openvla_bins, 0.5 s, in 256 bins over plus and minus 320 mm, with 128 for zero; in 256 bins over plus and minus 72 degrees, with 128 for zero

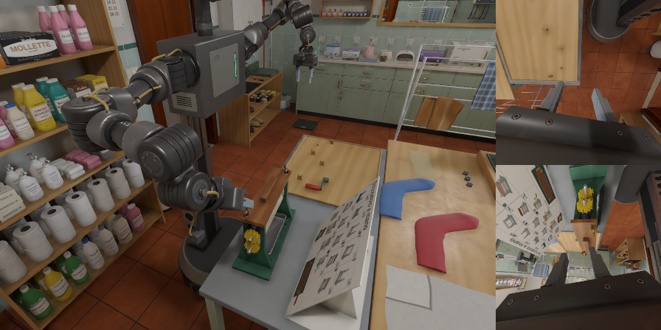R -18 96 655, 46 25 85, -88 2 47, 39. L 281 -429 1331, 3 83 55, -79 -32 52, 54. Base. Camera 1614, -3 -83 -55

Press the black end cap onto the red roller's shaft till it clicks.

128 128 128 128 128 128 91 128 128 128 128 128 128 125 128 128 131
